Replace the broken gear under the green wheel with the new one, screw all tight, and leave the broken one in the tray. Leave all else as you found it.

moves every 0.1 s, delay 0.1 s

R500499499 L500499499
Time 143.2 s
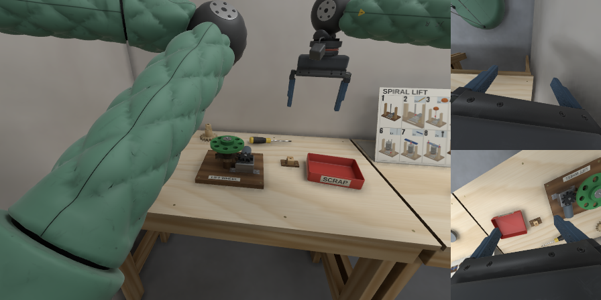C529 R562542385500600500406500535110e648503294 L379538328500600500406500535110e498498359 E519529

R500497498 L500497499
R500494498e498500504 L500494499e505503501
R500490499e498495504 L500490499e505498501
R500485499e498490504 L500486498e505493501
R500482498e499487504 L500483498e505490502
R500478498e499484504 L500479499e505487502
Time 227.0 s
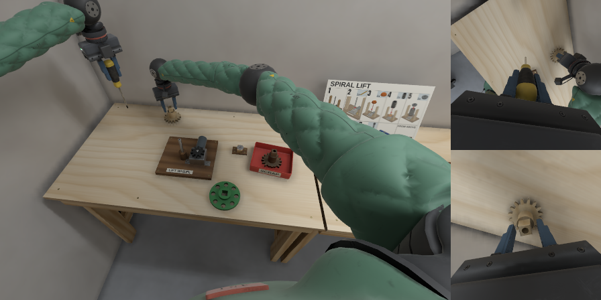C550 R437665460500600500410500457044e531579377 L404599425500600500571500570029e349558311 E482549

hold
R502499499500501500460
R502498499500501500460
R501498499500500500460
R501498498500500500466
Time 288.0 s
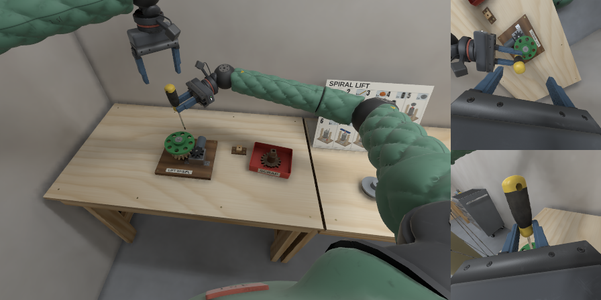C549 R462610395419526447446500584027e618594362 L459578389498600501418499443090e356538318 E482549

R539521549518515467500e507443511
R538531547515514467500e498454511
R536538544512513469500e488468512
R532544538510511472500e482482512
R530548534508510474500e479488512
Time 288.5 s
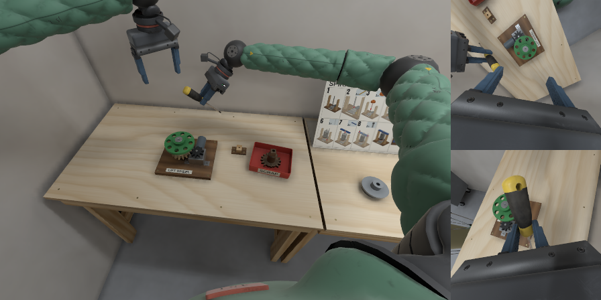C549 R482623420440578480469501595027e624567366 L458578390498600501418499443090e355538319 E482549

R528551530506510476500
R527550528505509477500 L500498498
R527551528505509476500
R527551527504509476500
R523551524503508479500
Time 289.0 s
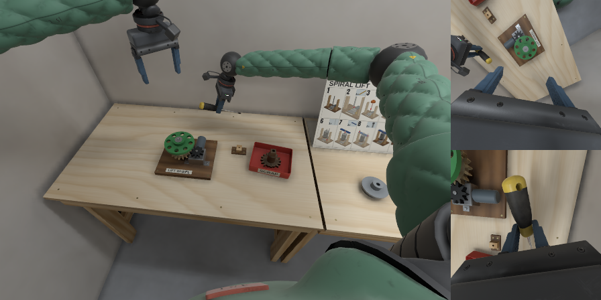C549 R498649437476597496486501599027e614563371 L458578389498600501418499443090e355538318 E482549

R518551520502506484500e460518512
R511548513501503490500e465521509
R504540507e472521506
R500529502500500499500e479522503
R499518500e483518502
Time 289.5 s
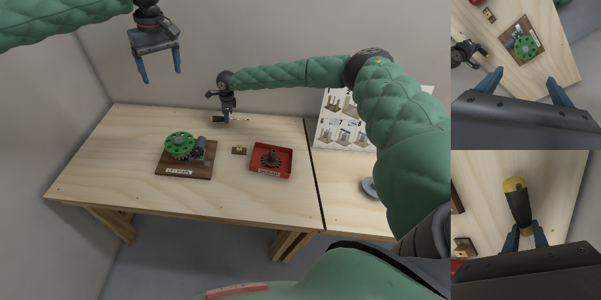C550 R508673446500600499495501600027e602569375 L459578389498600501418499443090e356538318 E482549

R500508499
hold
R499505499
hold
hold
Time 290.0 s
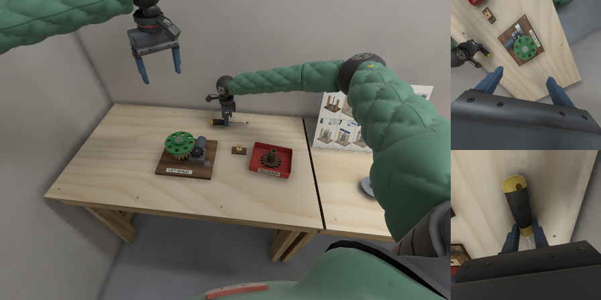C549 R507677448501600499496501600027e600571377 L459578390498600502418499443090e356538319 E482549

hold
R499505499500500500523
hold
hold
hold
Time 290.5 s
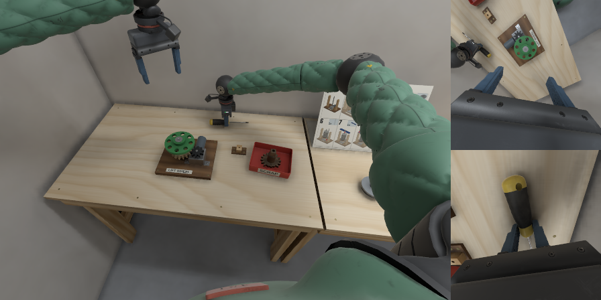C549 R508678448501600499496501600039e599571377 L459578390498600501418499443090e356538319 E482549

hold
hold
R499497498
R499485498
R498469498500500500540
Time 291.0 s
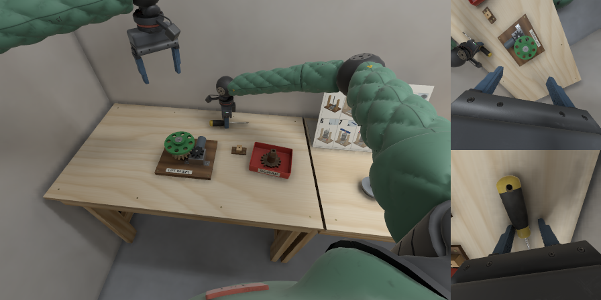C549 R508678447501600499496501600050e599572376 L459578389498600501418499443090e356538318 E482549

R499452498
R500443498
R500439499
R499442499e499477502
R499453500
